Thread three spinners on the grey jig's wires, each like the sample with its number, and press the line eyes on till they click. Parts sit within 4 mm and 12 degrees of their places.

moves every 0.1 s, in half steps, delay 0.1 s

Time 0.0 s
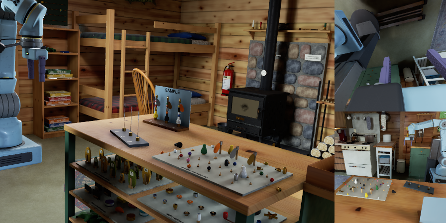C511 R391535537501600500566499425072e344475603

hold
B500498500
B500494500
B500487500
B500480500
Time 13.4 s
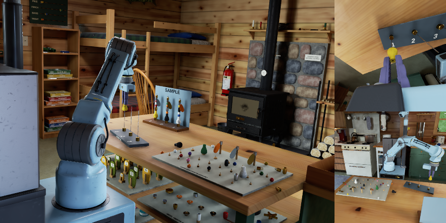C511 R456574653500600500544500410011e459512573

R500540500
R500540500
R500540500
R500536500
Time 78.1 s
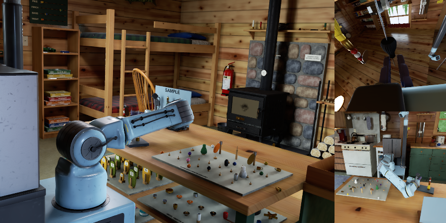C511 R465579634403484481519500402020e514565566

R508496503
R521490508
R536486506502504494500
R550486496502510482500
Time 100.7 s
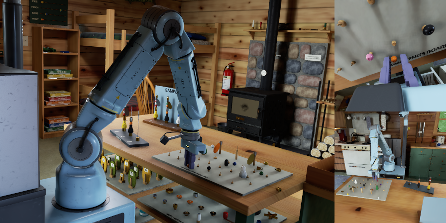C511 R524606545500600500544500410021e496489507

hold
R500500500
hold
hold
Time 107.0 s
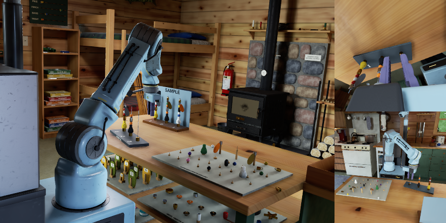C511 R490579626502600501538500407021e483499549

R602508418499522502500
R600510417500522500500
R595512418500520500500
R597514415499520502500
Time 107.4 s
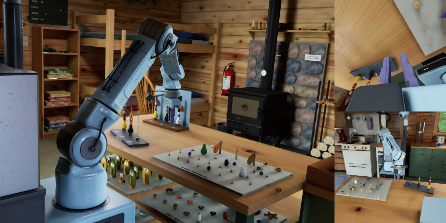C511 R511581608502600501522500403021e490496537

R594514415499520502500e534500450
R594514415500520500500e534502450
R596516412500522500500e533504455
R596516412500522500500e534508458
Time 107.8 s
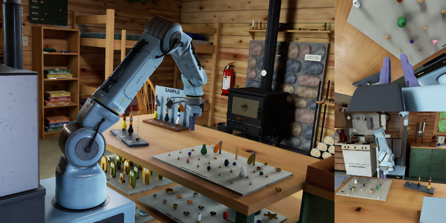C511 R532584589501600500508500400021e497495526

R592518414500520500500e535514460
R591520413499520502500e536518461
R593520412499520502500e541520462
R593520412500520500500e541524462
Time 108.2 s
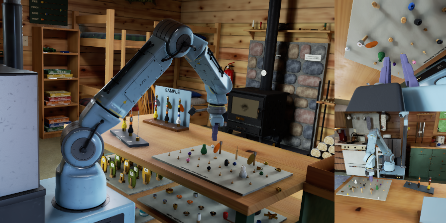C511 R553588570500600500492500400021e505498517

R593524412500518500500e542530463
R591526413500516500500e544534464
R584526420500510500500e543536466
R574528428e539538468
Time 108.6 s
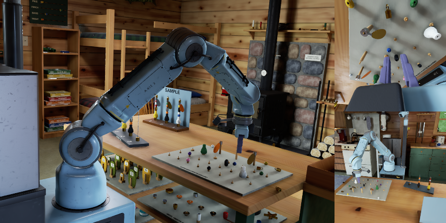C511 R573593551500600500478500402021e514504509

R560528443
R543522459
R528516475
R515512488
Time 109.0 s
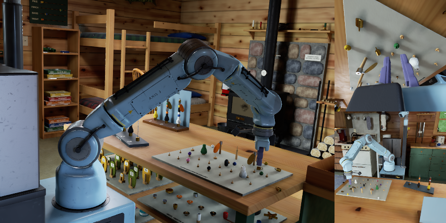C511 R586598538499600500476500403021e522512503

hold
hold
hold
R497506498
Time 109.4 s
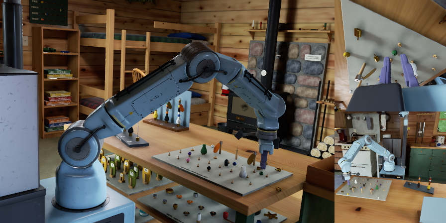C511 R588600536500600500477500403021e523513503

R495514497
R498524496
R498530499
R498524499
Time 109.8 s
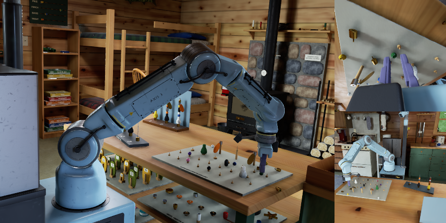C511 R587603536500600500477500403021e524514502

R498512499
hold
R500502500
R500502500500500500489
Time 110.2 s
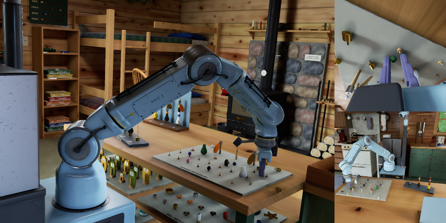C511 R587606535500600500476500403021e524515502

hold
hold
hold
hold
R500500500500500500497
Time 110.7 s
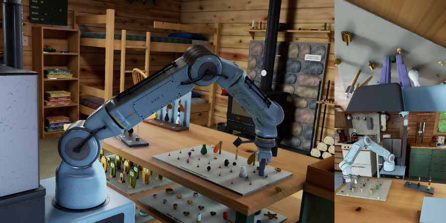C511 R587606535500600500476500403012e525515503

hold
hold
R499484502
R491468506
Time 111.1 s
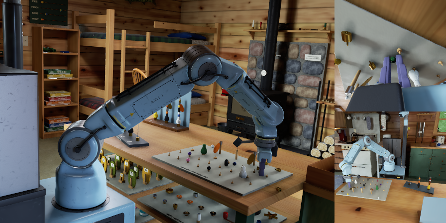C511 R587606535500600500476500403012e525515503

R467456526
R441452548500496500500
R420450566500490500500e450448518
R409456573500486500500e449450520
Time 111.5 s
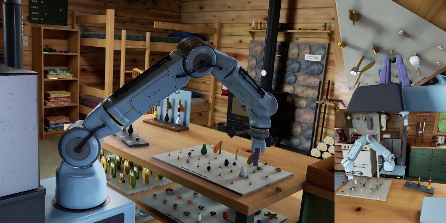C511 R580598541500600500478500403012e519508505

R404462576500482500500
R402464580500480500500
R403466578499478502500
R401468577499478502500
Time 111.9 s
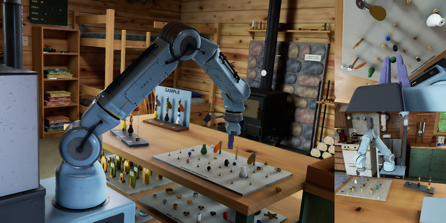C511 R560589557500600500490500401012e507498510

R400470579500480500500
R400472579502480501500e460480526
R402472580502480501500e467486526
R403474578499480502500
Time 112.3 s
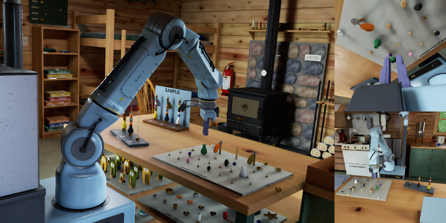C511 R538582575500600500506500400012e497492517

R402474580500480500500
R402478580500480500500
R400476579500480500500
R402478580499480502500
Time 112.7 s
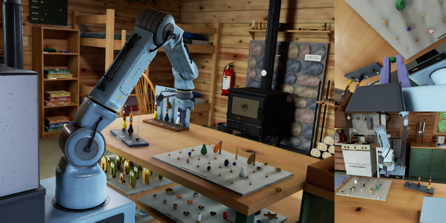C511 R517577592500600500521500402012e489490525

R403480578501480503500e481510545
R405480579502480501500e482512548
R399480580500480500500e475516555
R398482582500482500500e471520560
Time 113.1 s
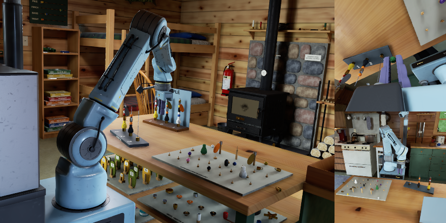C511 R496572609499600500535500406012e484491535

R407486576500490500500e471522560
R412488572500494500500e469524561
R424494561
R441496548
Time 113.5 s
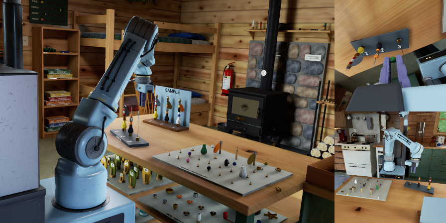C511 R475569626499600499544499410012e477496548

R460498534
R475500520
R489500510
hold
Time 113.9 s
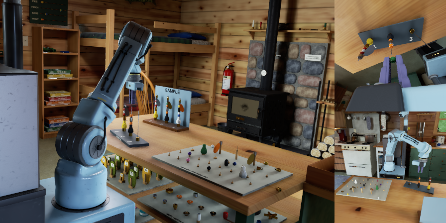C511 R465568634499600499544499410012e472500556

R501500498
hold
hold
R502506501
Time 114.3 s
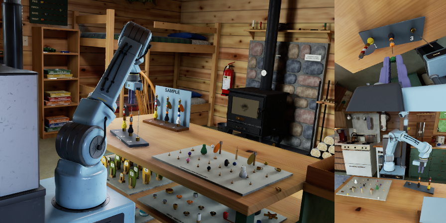C511 R464568634499600499544500410012e472500556

R502512501
R503512499
R501510498
R500510500
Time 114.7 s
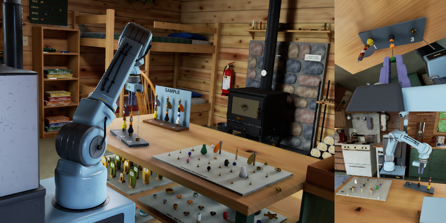C511 R465570634499600499544500410012e473500556

R500514500
R500526500
R500538500
R500538500
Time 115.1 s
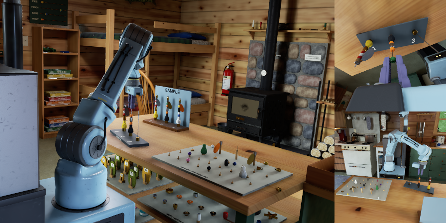C511 R465575634499600499544500410012e473501557

R498526499
R500514500
R500504500
hold
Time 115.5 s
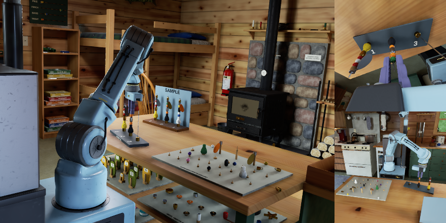C511 R465580634499600499544500410012e474503558

hold
R500500500500500500509
hold
hold
hold
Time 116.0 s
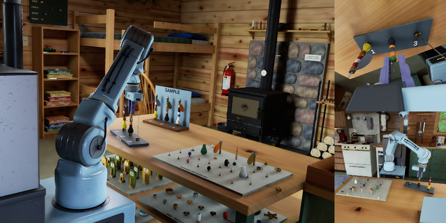C511 R465579634499600499544500410021e474502558

R500500500
R499500502
R497498505
R497482505
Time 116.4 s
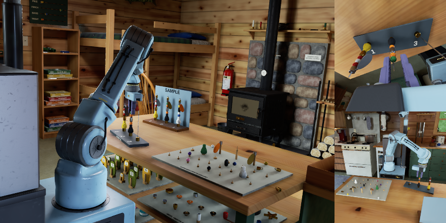C511 R465579634499600499544500410021e474503558

R502464501
R513438491e502482478
R528424482
R560428465
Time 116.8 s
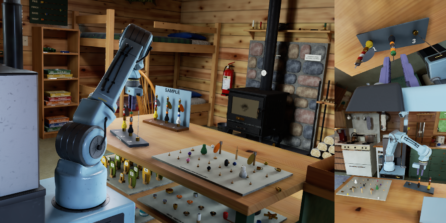C511 R465572634499600499544500410021e473501556

R585446448
R603468438
R608482434
R608496434500498500500e538484444
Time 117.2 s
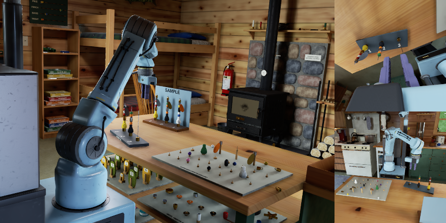C511 R482560624499600500544500410021e478494545

R607502435e539490446
R606506434500498500500
R607510433500498500500
R608514434500496500500
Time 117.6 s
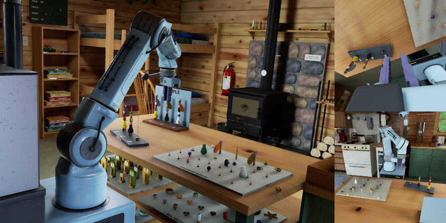C511 R505560610499600500545500411021e485491533

R607518435
R607522435500498500500
R608524434500496500500e548518466
R608528434e552522467
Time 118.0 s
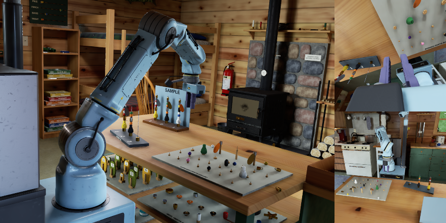C511 R529563595499600500547500412021e493492525

R605528436500498500500e549524472
R602530437499496497500e548528473
R605536436
R603540438500498500500
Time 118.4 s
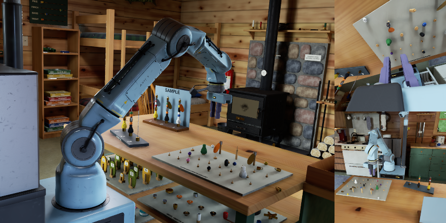C511 R552569581500600500550500413021e504498519

R601542438500496500500
R594546441
R585548448
R569548459
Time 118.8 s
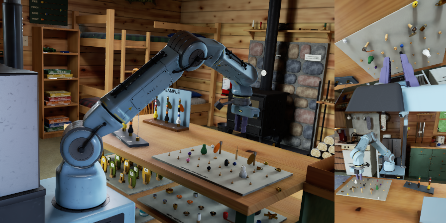C511 R574579567500600500552500415021e516507515

R550544470
R527534484
R513524491
R504512498
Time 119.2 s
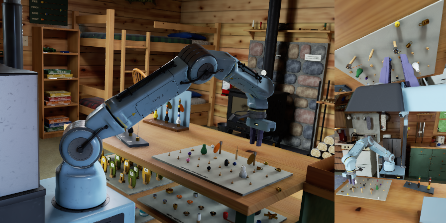C511 R585588560500600500552500415021e523515513

R500504500
hold
hold
R499506497
